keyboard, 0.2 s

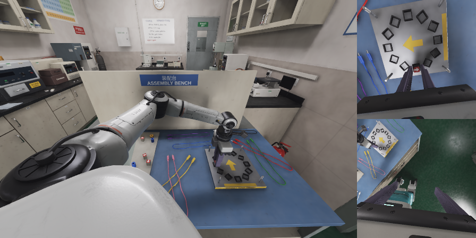R 310 49 -65, 0 100 0, 59 0 -81, 128. L 204 527 418, 0 100 0, 1 0 -100, 27. Base. Head 54 32. Camera 574, 0 53 85, 100 0 0

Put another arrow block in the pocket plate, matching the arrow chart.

L> a8 r19 z6
